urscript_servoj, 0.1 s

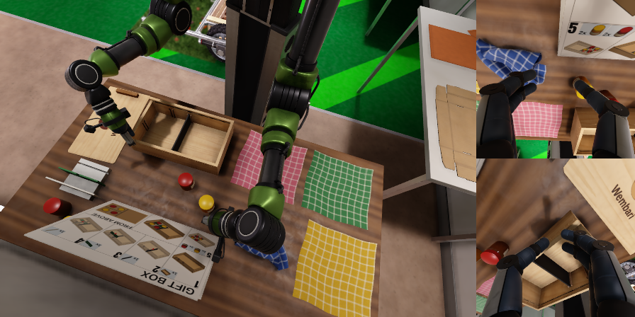R joints -1 -2 98 40 -82 111, 471 -140 134, -2 4 -100, -35 -94 -3, 18, tips 0 -18 145, 12 17 147, -12 17 147. L joints 20 11 86 40 -99 90, 528 310 154, 0 0 -100, 26 -97 0, 59, tips 0 39 145, 12 -37 146, -12 -37 146. Torso joints 790. Base. Camera 590 344 813, -38 -18 -91, -57 82 7
servoj([-0.0121, -0.0371, 1.7168, 0.6914, -1.4355, 1.9369]) # right
rq_move(219) # right
set_thumb([0.000, -0.018, 0.145]) # right
set_index([0.012, 0.017, 0.147]) # right
set_middle([-0.012, 0.017, 0.147]) # right
servoj([0.3530, 0.1989, 1.5011, 0.7062, -1.7273, 1.5792]) # left
rq_move(136) # left
set_thumb([0.000, 0.039, 0.145]) # left
set_index([0.012, -0.037, 0.146]) # left
set_middle([-0.012, -0.037, 0.146]) # left
set_torso([0.790])
set_base([0.000, 0.000, 0.0000])

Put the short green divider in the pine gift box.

servoj([0.0459, 0.0498, 1.6201, 0.6744, -1.3492, 2.0545]) # right
set_middle([-0.012, 0.017, 0.146]) # right
rq_move(135) # left
set_index([0.012, -0.038, 0.146]) # left
set_middle([-0.012, -0.038, 0.146]) # left
set_base([0.000, 0.000, -0.0001])
